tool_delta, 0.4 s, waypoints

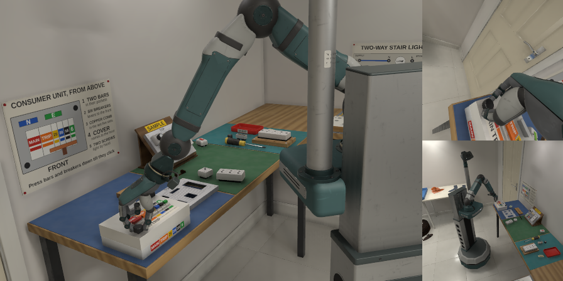R -218 502 880, 0 100 2, -100 0 -7, 9, tips 16 30 124, 16 63 125, 7 45 63. Base. Camera 586, -2 31 95, 100 6 0

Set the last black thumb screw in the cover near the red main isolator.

R500500501500500500510t500492500i500508500m500500503
